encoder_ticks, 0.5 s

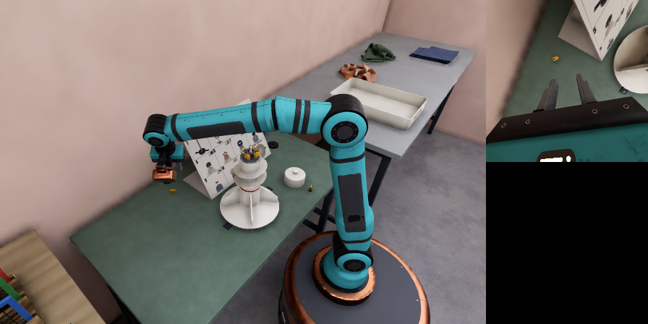R joints -26 10 93 -19 75 -94, 726 253 198, 17 -26 -95, -82 -57 1, 36. Base. Camera 28 799 921, 44 -63 -64, -82 -57 0
1748,2167,3104,1837,2902,983,36,0,0,2048

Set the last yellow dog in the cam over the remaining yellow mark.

1791,2254,3146,1822,2761,984,36,0,0,2048
